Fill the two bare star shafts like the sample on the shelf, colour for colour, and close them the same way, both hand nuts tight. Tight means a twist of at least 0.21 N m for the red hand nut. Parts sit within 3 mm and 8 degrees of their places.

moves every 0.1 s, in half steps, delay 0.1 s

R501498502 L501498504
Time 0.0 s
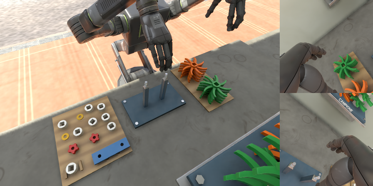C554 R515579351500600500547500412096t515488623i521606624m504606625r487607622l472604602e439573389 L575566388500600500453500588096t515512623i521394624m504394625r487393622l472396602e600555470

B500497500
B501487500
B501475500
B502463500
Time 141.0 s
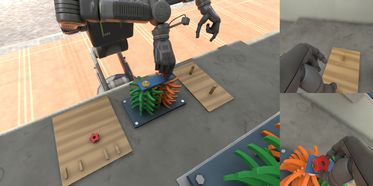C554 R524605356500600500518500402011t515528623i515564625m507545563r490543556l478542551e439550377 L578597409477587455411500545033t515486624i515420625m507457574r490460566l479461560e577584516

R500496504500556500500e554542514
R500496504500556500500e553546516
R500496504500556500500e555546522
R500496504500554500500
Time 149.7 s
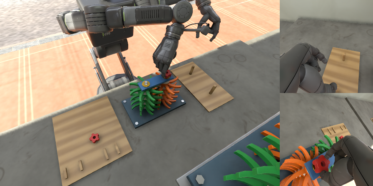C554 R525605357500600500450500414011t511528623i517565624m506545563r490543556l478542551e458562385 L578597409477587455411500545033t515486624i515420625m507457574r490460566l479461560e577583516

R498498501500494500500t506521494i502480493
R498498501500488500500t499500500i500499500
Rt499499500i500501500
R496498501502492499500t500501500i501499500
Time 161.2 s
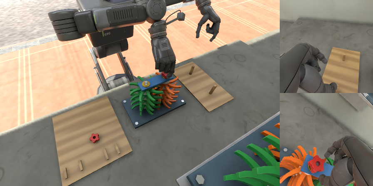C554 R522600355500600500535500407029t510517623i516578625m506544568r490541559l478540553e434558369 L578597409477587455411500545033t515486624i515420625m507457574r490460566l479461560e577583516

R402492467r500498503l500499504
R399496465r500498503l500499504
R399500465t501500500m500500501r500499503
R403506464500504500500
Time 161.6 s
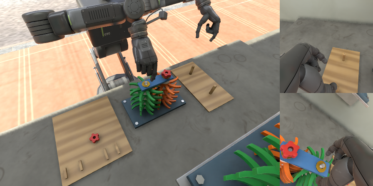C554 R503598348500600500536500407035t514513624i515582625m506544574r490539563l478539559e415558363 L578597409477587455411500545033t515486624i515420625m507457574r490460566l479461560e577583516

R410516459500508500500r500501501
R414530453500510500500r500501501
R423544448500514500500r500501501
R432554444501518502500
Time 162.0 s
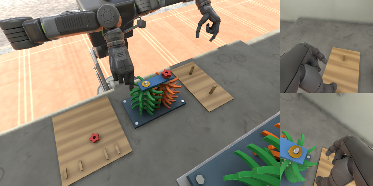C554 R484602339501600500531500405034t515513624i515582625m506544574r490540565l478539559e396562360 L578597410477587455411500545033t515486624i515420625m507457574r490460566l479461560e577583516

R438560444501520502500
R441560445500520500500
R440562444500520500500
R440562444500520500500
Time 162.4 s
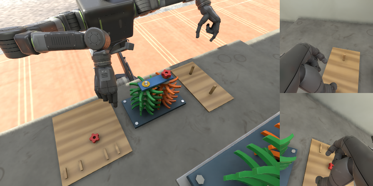C554 R471614327500600500518500402035t515513624i515582625m506544574r490540566l478539559e387570359 L578597409477587455411500545033t515486624i515420625m507457574r490460566l479461560e577584516

R440564444500518500500
R440564444499516498500
R441562445500512500500
R441560445498508501500
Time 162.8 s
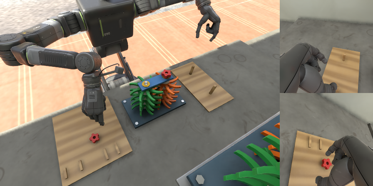C554 R459628315500600501505501400035t515513624i515582625m506544574r490540566l478539559e379577359 L578597409477587455411500545033t515486624i515420625m507457574r490460566l479461560e577584516

R447554451
R457544461
R474524478
R491506493
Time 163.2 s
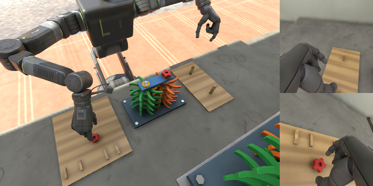C554 R448640305500600500501500400035t515513624i515582625m506544574r490540566l478539559e374583360 L578597409477587455411500545033t515486624i515420625m507457574r490460566l479461560e577584516

hold
R499498503
R498502501
R500518494e507500497
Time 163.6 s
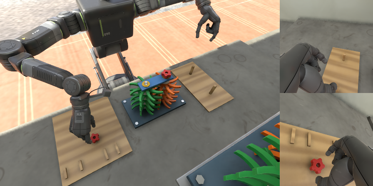C554 R447641304500600500501500400035t515513624i515582625m506544574r490540566l478539559e373584360 L578597409477587455411500545033t515486624i515420625m507457574r490460566l479461560e577583516

R501534487
R502538489
R500534496
R498518501
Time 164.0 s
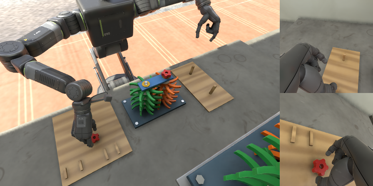C554 R447648301500600500501500400035t515513624i515582625m506544574r490540566l478539559e375586359 L578597409477587455411500545033t515486624i515420625m507457574r490460566l479461560e577584516

hold
hold
Rt500503500i500497500
Rt500508500i500491500
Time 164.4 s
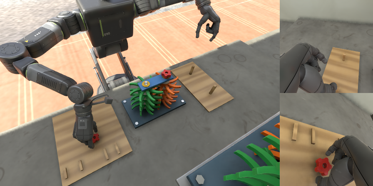C554 R447650301500600500501500400034t515513624i515581625m506544574r490540566l478539559e375587359 L578597409477587455411500545033t515486624i515420625m507457574r490460566l479461560e577584516

Rt500512500i500488500
Rt500511500i500488500
Ri500493500
Rt501504499i501494499m500500499r500500499l501501499
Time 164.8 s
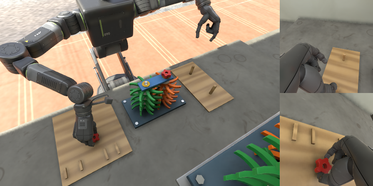C554 R447650301500600500501500400020t515522625i515571626m506544574r490540566l478539559e375587359 L578597409477587455411500545033t515486624i515420625m507457574r490460566l479461560e577584516

Rt501512497i502487497m500500497r500500497l501501498
Rt502518495i503482495m500500497l501500497
Rm500500497r500500497l500500497
Rt502520495i503479494m500500497r500500497
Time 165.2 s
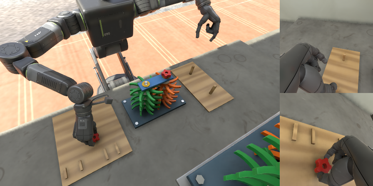C554 R447650301500600500501500400018t515523624i515570625m506544571r490540563l479539557e375587359 L578597409477587455411500545033t515486624i515420625m507457574r490460566l479461560e577584516

R500492500m500500497r500500497l500500498
R500470500m500500497r500500497l501501498
R503444503m500500497l501501498
R520428518500492500500i502480494m500500497r500501497l500501498
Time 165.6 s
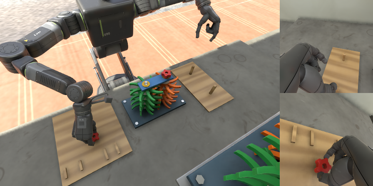C554 R447646301500600500501500400018t515523624i516569625m506544567r490540559l479540554e375586359 L578597409477587455411500545033t515486624i515420625m507457574r490460566l479461560e577584516

R541420534500484500500
R558422546500478500500m500501498l500501498
R565426552500474500500
R570426555500474500500m500501498r499501499l500501499
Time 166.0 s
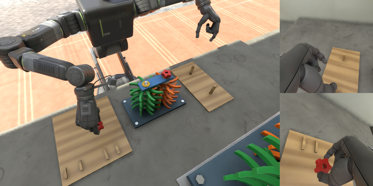C554 R457630309500600500514500401018t515523624i515569625m506544564r490541557l479541552e377580359 L578597409477587455411500545033t515486624i515420625m507457574r490460566l479461560e577584516

R567428554500474500500
R567428554500474500500e538464498
R567428554502472499500r500502499e543458501
R570428555502472499500
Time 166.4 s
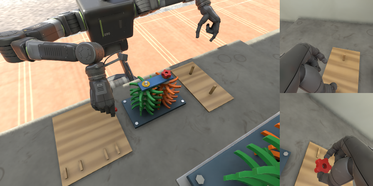C554 R472615320500600500533500405018t515523624i515569625m506545563r490542556l478542551e384573359 L578597409477587455411500545033t515486624i515420625m507457574r490460566l479461560e577584516

R570428555500474500500
R573436558500476500500
R573446558500478500500
R571466557501484497500
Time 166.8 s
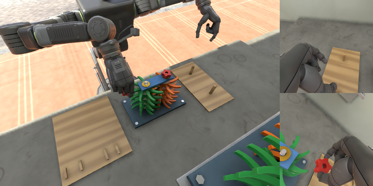C554 R488601332500600500550500413018t515523624i515569625m506545563r490543556l478542551e395565359 L578597409477587455411500545033t515486624i515420625m507457574r490460566l479461560e577584516

R562484551501490497500
R537496531
R511500511
hold
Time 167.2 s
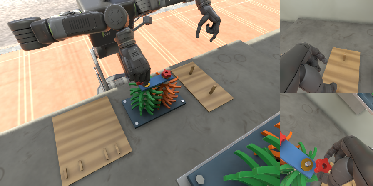C554 R499599340500600500555500417018t515523624i515569625m506545563r490543556l478542551e405562360 L578597410477587455411500545033t515486624i515420625m507457574r490460566l479461560e577584516

hold
hold
hold
R518500513496498501500
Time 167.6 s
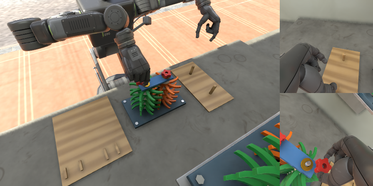C554 R499599340500600501555500417018t515523624i515569625m506545563r490543556l478542551e405562360 L578597409477587455411500545033t515486624i515420625m507457574r490460566l479461560e577584516

R534504523494498502500
R530510523
R513514512498500501500
R501514504
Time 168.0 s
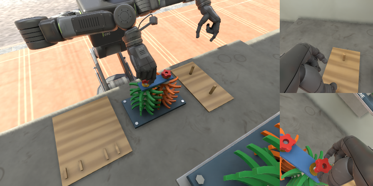C554 R504601344499600498556499417018t515523624i515569625m506545563r490543556l478542551e411561361 L578597410477587455411500545033t515486624i515420625m507457574r490460566l479461560e577584516

R498510501500502500500
R496506501500516500500
R498502501500530500500
R497498499500538500500
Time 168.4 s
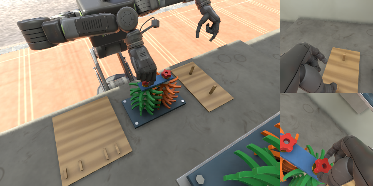C554 R504603344499600498549499413018t515523624i515569625m506545563r490543556l478542551e412562361 L578597409477587455411500545033t515486624i515420625m507457574r490460566l479461560e577584516

R497498499500540500500
R496498500500540500500
R496498500500540500500
R496500500500538500500t503517496i502483496
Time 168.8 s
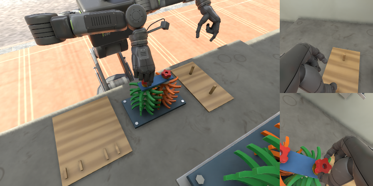C554 R504603344498600499522499403018t514523624i515569625m506545563r490543556l478542551e419559363 L578597410477587455411500545033t515486624i515420625m507457574r490460566l479461560e577584516

R496498501498538501500t503518495i502482495
R496498501498538501500t504520495i503480495
R496500500500538500500i503480494
R496498500500538500500t504517496i502483495
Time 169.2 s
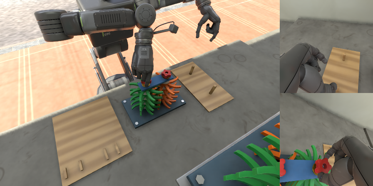C554 R504603344498600499494499400018t514523624i516569625m506545563r490543556l478542551e426558366 L578597409477587455411500545033t515486624i515420625m507457574r490460566l479461560e577584516

R496500501500536500500t503514497i501487497
R498500501500524500500t500505499i500496499
Rt499500500i501500500
Rt500499500i500501500
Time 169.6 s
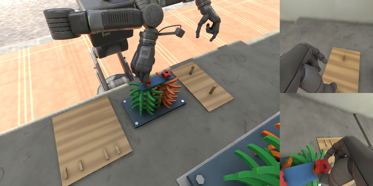C554 R504603344498600499473499404020t513522624i516570625m506545563r490543556l478542551e432558368 L578597409477587455411500545033t515486624i515420625m507457574r490460566l479461560e577584516

Rt501498500i500501500
Rt501498500i500502500
Rt501495500i500506500m500499502r500499501l500499501
Rt502490500i500510500m500499506r500499502l500500503
Rt501493500m500498507r500498506l500499504
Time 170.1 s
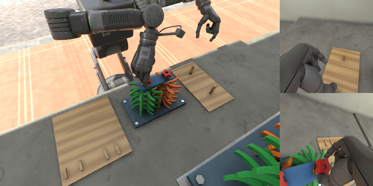C554 R504603344497600499473499404025t514519624i516574626m506545563r490543556l478542551e432558368 L578597409477587455411500545033t515486624i515420625m507457574r490460566l479461560e577584516

R496496501i499504500m500499507r500499504
Rm500500505r500497504l501498505
Rm500501504r500498504l501498503
Rl501499503
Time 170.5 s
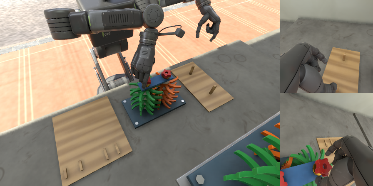C554 R504603344497600499473499404035t515512624i515581626m506543572r490540561l478540556e432558368 L578597409477587455411500545033t515486624i515420625m507457574r490460566l479461560e577584516

hold
Rt500501500r500501501l500500501
Rr500501501
Rr500501501
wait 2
R494498502497492499500
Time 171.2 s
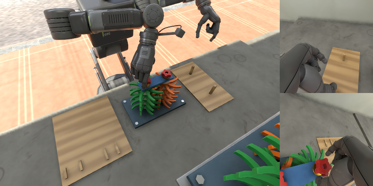C554 R504603344497600499473499404035t515512624i515581626m506544574r490540566l479539559e432558368 L578597409477587455411500545033t515486624i515420625m507457574r490460566l479461560e577584516

R493500503497484499500
R488500502495476498500
R484500504495470498500
R482500504495466498500
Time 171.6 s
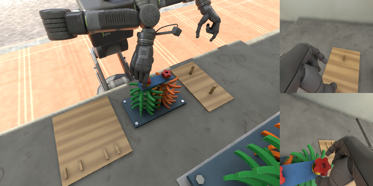C554 R503603344498600497484497401035t515512624i515581626m506544574r490540566l479539559e428558367 L578597409477587455411500545033t515486624i515420625m507457574r490460566l479461560e577584516

R484498504495464498500
R484500502494464496500
R484500502494466496500e453500490
R484500504493466498500
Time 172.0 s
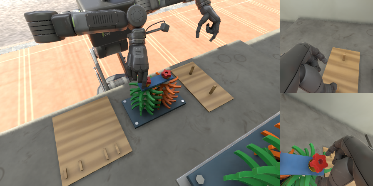C554 R500604344501600493509493401035t515512624i515581626m506544574r490540566l479539559e417558364 L578597409477587455411500545033t515486624i515420625m507457574r490460566l479461560e577584516

R484500504493464498500
R484500504495464498500
R482502503495464498500
R482500503494466496500
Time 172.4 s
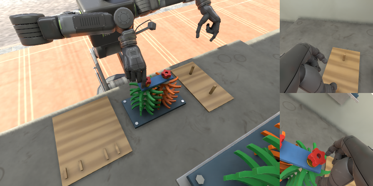C554 R497604345505599489535488407035t515512624i515581626m506544574r490540566l479539559e407559361 L578597410477587455411500545033t515486624i515420625m507457574r490460566l479461560e577584516

R482500503494466496500
R484500504494466496500
R487502505492466497500
R490504512492474495500
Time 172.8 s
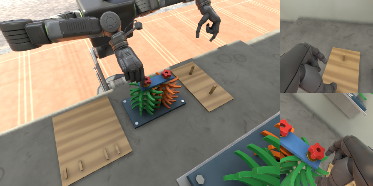C554 R494605345511598486557483420035t515512624i515581626m506544574r490540566l479539559e396563360 L578597409477587455411500545033t515486624i515420625m507457574r490460566l479461560e577584516

R495506521491486493500
R495504532
R494502536499498498500
R502498540
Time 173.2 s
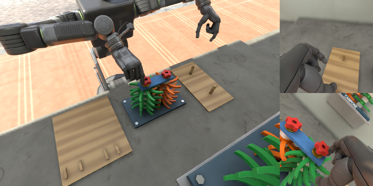C554 R493606349516597482566476428036t515512624i514583625m506544574r490540566l479539559e391565360 L578597409477587455411500545033t515486624i515420625m507457574r490460566l479461560e577584516

R517498539i503497500
R533498530i503498500
R542500514i503501500
R540500493i502504500
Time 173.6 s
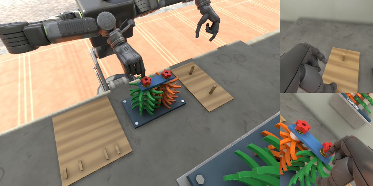C554 R496606356517597482566476429033t515513624i515577625m506544574r490540566l479539559e395564360 L578596409477587455411500545033t515486624i515420625m507457574r490460566l479461560e577584516

R532500477500500500500
R516500464i500506500e508500499
R500498460i499507500
R480496463
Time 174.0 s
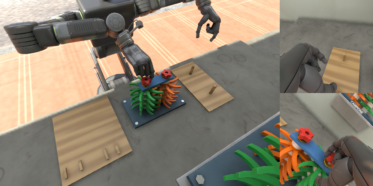C554 R503606352516597483566476429033t515513624i517578625m506544574r490540566l479539559e401564359 L578597410477587455411500545033t515486624i515420625m507457574r490460566l479461560e577584516

R466498472i498505500
R458498486
R456498502i498500500
R464498522i498496500
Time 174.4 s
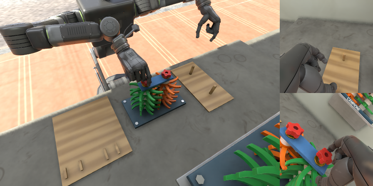C554 R498606346517597483566476429037t515513624i516587625m506544574r490540566l479539559e395566359 L578597409477587455411500545033t515486624i515420625m507457574r490460566l479461560e577583516

R475496535i499494501
R494496541i500492501
R509498541i502491501
R529500536i503492500
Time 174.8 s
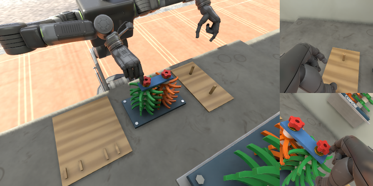C554 R493606351516597482565476428037t515513624i512586625m506544574r490540566l479539559e391565360 L578597409477587455411500545033t515486624i515420625m507457574r490460566l479461560e577584516

R544502526
R544500503
R537500484i501503500
R520500469i501505500
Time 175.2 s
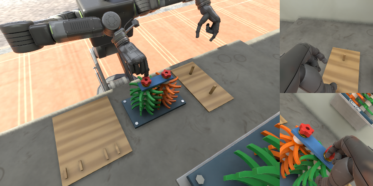C554 R500606356516597482566476429031t515513624i515575625m506544574r490540566l479539559e399564359 L578597410477587455411500545033t515486624i515420625m507457574r490460566l479461560e577583516

R504500460i500506500
R487498460i499507500
R472498466i498506500
R458498480i498504500
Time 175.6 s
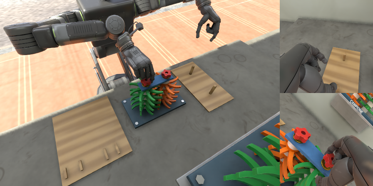C554 R503606349516597483567476429034t515513624i517580625m506544574r490540566l479539559e400565359 L578597410477587455411500545033t515486624i515420625m507457574r490460566l479461560e577583516

R454498496e459498505
R459498516
R470498528i499496500
R487498539i499494500
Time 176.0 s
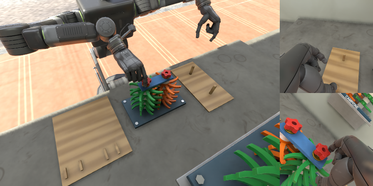C554 R495607347517597482566476429038t515513624i515588625m506544574r490540566l479539559e392566359 L578597409477587455411500545033t515486624i515420625m507457574r490460566l479461560e577583516

R504498544i500492500
R521498539i502491501
R537498531i503494501
R544500509
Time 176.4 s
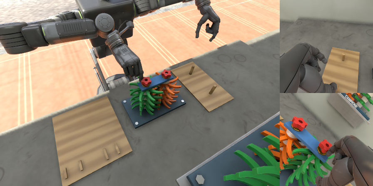C554 R494606354517597482565476428034t515513624i513580625m506544574r490540566l479539559e393564360 L577596409477587455411500545033t515486624i515420625m507457574r490460566l479461560e577583516

R541500491
R529500474i501504500
R514500463i500506500
R493498460i500508500
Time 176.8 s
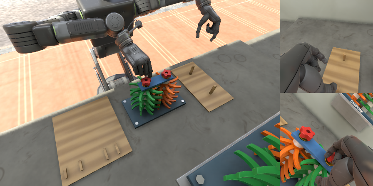C554 R503607354516597482566476429031t515513624i516574626m506544574r490540566l479539559e401564359 L578597410477587455411500545033t515486624i515420625m507457574r490460566l479461560e577583516

R477498462i499508500
R462498474
R455498489i498502499
R459498509
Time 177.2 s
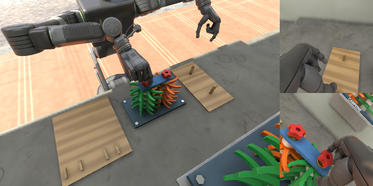C554 R500607347516597483566476429036t515513624i517584626m506544574r490540566l479539559e396566359 L578597409477587455411500545033t515486624i515420625m507457574r490460566l479461560e577583516

R467498525i498497500
R479498536i498494500e489486506
R495498543i500492500e504482505
R514498542i502491500e529488502
